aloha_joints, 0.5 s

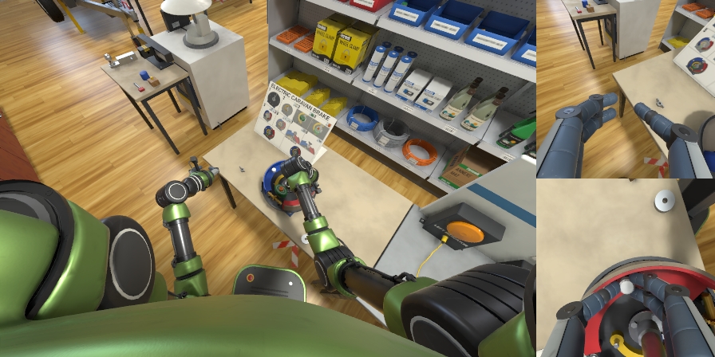R joints -24 10 89 -42 -98 -114, 495 -120 901, -17 -13 -98, -60 80 -1, 10, tips 0 -15 144, 12 13 146, -12 12 146. L joints 25 -19 128 47 -71 66, 494 320 1027, 72 26 -65, 34 -94 0, 23, tips 0 20 146, 12 -19 147, -12 -20 147. Torso joints 719. Base. Camera 99 9 1708, 49 6 -87, 12 -99 0
[0.438, -0.324, 2.236, 0.822, -1.239, 1.145, 0.18, 0.000, 0.020, 0.146, 0.012, -0.019, 0.147, -0.012, -0.020, 0.147, -0.427, 0.181, 1.560, -0.740, -1.717, -1.985, 0.08, 0.000, -0.015, 0.144, 0.012, 0.013, 0.146, -0.012, 0.012, 0.146, 0.719, 0.000, 0.000, 0.000]

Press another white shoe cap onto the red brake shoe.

[0.434, -0.321, 2.233, 0.819, -1.238, 1.149, 0.18, 0.000, 0.020, 0.145, 0.012, -0.020, 0.147, -0.012, -0.019, 0.146, -0.422, 0.179, 1.532, -0.732, -1.691, -1.966, 0.00, 0.000, -0.002, 0.139, 0.012, -0.001, 0.141, -0.012, 0.001, 0.141, 0.719, 0.000, 0.000, 0.000]
